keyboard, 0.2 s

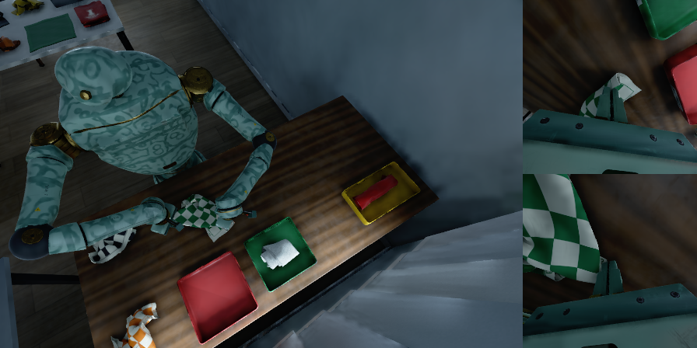R -374 982 222, 0 100 0, -25 0 -97, 2. L -139 915 230, -17 98 5, -33 -1 -95, 2. Base. Camera 1005, 0 91 42, 100 0 0

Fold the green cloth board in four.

R> a4 r12 w4 z2 L> d10 f12 w8 q1 z2
